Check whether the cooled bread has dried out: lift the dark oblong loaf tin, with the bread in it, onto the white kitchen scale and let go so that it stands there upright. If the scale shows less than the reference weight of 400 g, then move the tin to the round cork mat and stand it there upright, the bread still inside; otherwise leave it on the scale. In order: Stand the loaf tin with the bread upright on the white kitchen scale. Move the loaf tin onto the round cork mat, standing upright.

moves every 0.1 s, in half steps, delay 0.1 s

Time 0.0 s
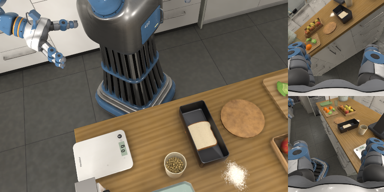C558 R433634390591541490484511402115t500428616i515570617m485570617e421562441 L553657471507545411408538512115t500572616i515429617m485429617e535566555

hold
R505502497t500505500i500494500m500494500
R514508494t500511500i500488500m500488500
R528516489501500502500t500511500i500489500m500489500
R542524483t500510499i500490499m500490499
R557532477502500507500t500510499i500490499m500490499
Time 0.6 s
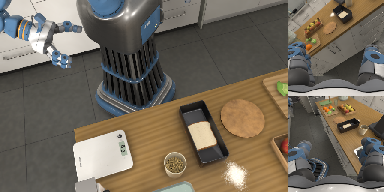C558 R439638387590542491484512402095t500440616i515558618m485558618e421562439 L553657471507545411408538512115t500572616i515429617m485429617e535566555

R569538472502500513500t500511500i500489500m500489500
R576542468506502516500t500511500i500488500m500488500
R581544465507508519500t500512500i500488500m500488500
R580544467507516519500t500511500i500488500m500488500
R577542470505524518500t500511500i500488500m500488500
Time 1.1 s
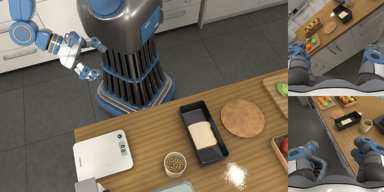C558 R458648379584554490479514403067t500454616i515544618m485544618e423563437 L553657470507546411408538512115t500572616i515429617m485429617e535566555

R573540471506530516500t500512500i500488500m500488500
R569538472508532517500t500512500i500487500m500487500
R567538471508532515500t500504499i500497499m500497499
R567538471508532515500t500512496i500490497m500490497
R567538471511534514500t500505500i500496500m500496500
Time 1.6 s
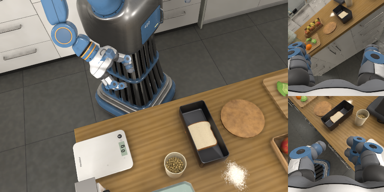C558 R479660371568568472449515415038t500469615i515529617m485529617e427564433 L553657471507545411408538512115t500572616i515429617m485429617e535566555

R568536474511534514500t500507498i500494499m500494499
R559532477509528511500t500513495i500489496m500489496
R545524482508522509500t500501500i500499500m500499500
R534518483507518506500t500496502i500503501m500503501
R533518487507516504500e524514476
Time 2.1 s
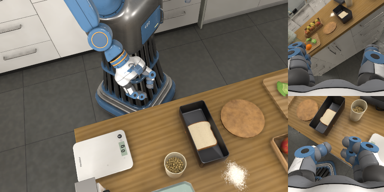C558 R493668366554576464430516430021t500478613i515522615m485522615e431568426 L553657470507546411408538512115t500572616i515429617m485429617e535566555

R538522484507518504500e550510479
R547524482508520507500i500502501m500502501e575506484
R552526480510524507500e587508486
R557528475510528507500e590518484
R564532473512530508500e589528480
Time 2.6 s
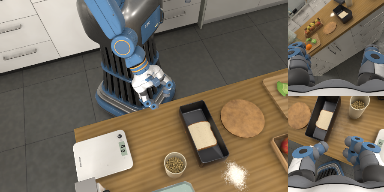C558 R507676360541583461416517449031t500473616i515526617m485526617e451573419 L554657471507545411408538512115t500572616i515429617m485429617e535566555

R570536473511530505500e590536483
R571538471510530503500e590542484
R564534475504522501500e574542488
R554528478500514500500e557538490
R538522484500508500500e538530492
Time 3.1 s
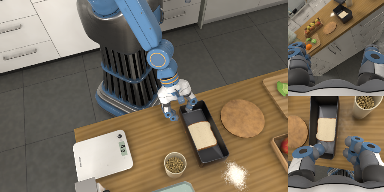C558 R523685353529586459406517470031t500473616i515526617m485526617e469582415 L554657471507546411408538512115t500572616i515429617m485429617e535566555

R524514488
R514506496
hold
hold
hold
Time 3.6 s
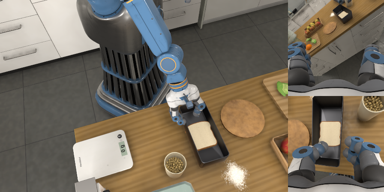C558 R528688351528587458405517472031t500473616i515526617m485526617e474587413 L553657471507545411408538512115t500572616i515429617m485429617e535566555

R498500499
hold
hold
R498498499
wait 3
R500506494
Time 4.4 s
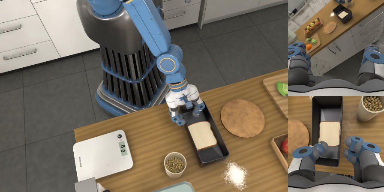C558 R528688351528586458406517472031t500473616i515526617m485526617e474587413 L553657470507545411408538512115t500572616i515429617m485429617e535566555

R500516487
R502530480
R503540474
R504552472
R505558474
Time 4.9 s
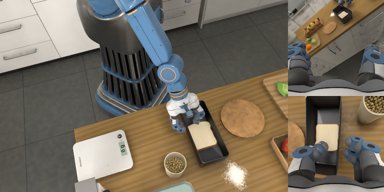C558 R529695346528587459405517472031t500473616i515526617m485526617e475593410 L553657471507545411408538512115t500572616i515429617m485429617e535566555

R504554480
R504546487
R503534490
R501522496
R501510498
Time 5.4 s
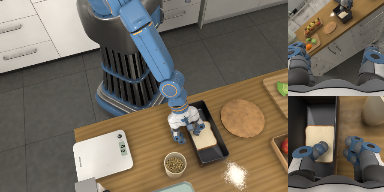C558 R530708342528587458406517472031t500473616i515526617m485526617e478605404 L553657470507546411408538512115t500572616i515429617m485429617e535566555

hold
hold
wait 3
R499498502
hold
hold
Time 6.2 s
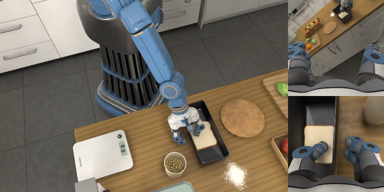C558 R530709342528586458406517472031t500473616i515526617m485526617e479606404 L553657470507545411408538512115t500572616i515429617m485429617e535566555

hold
Rt500504500i500495500m500495500
hold
Rt500504500i500495500m500495500
Rt500504500i500495500m500495500
Rt500504500i500495500m500495500
Rt500504500i500495500m500495500
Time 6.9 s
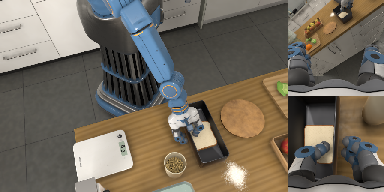C558 R530709342528586458406517472022t500477616i515522618m485522618e479606404 L553657471507545411408538512115t500572616i515429617m485429617e535566555

Rt500504501i500494500m500494500
Rt500504501i500494500m500494500
Rt500505500i500493502m500493502
Rt500506500i500493502m500493502
Rt500506499i500492500m500492500
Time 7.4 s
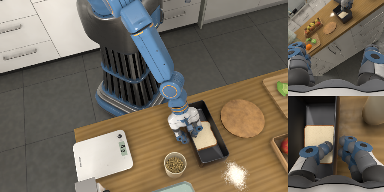C558 R530709342528586458406517472010t500482616i515515619m485515619e479606404 L553657470507545411408538512115t500572616i515429617m485429617e535566555

Rt500506499
R500492500m500498499
R500482500t500509494i500492496m500491495
R499466504t500517487i500485491m500483490
R498454508t500522480i500480485m500477484
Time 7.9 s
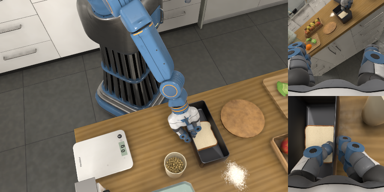C558 R530706342528587458405517472000t500488616i515508619m485511620e478603405 L554657470507546411408538512115t500572616i515429617m485429617e535566555

R497452512t500521481i500481486
R494460515i500481487m500477485
R492476512t500520483i499482488
Rt500519484m499476484
hold
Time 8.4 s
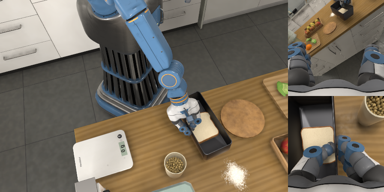C558 R529697344528586458405517472000t500490614i516507619m486510621e475597407 L553657471507545411408538512115t500572616i515429617m485429617e535566555

hold
Ri498480486m498475483
R498496506
R494494515
R486492527
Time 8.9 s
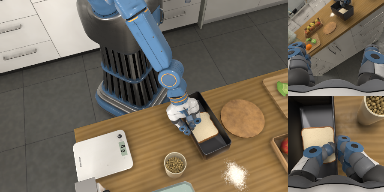C558 R528698345528587458405517472000t500490614i516507619m486510621e476595408 L553657470507546411408538512115t500572616i515429617m485429617e535566555

R475490543
R461488555
R443486560501502498500
R424486555e518454551
R406488535e490462528
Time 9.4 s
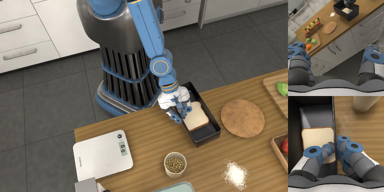C558 R520695356528586458405517473000t500490614i516507619m486510620e481586418 L554657470507546411408538512115t500572616i515429617m485429617e535566555

R395490511500502500500e463472504
R392494492t501518485m497475483e442482483
R395496476e429490471
R400496465e421498465
R402496457e418504466
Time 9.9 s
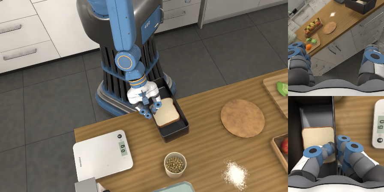C558 R493693358527586458405517474000t500490614i516507619m486510620e471579419 L553657470507545411408538512115t500572616i515429617m485429617e535566555

R404496451501502498500e420508468
R404498449e431512472
R404496449500502500500e448516477
R406498452
R406498452
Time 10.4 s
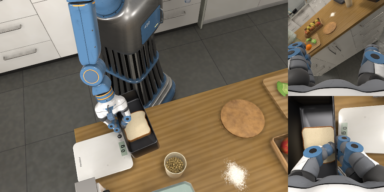C558 R466693345527586458405517475000t500490614i516507619m486510620e453582411 L553657470507545411408538512115t500572616i515429617m485429617e535566555

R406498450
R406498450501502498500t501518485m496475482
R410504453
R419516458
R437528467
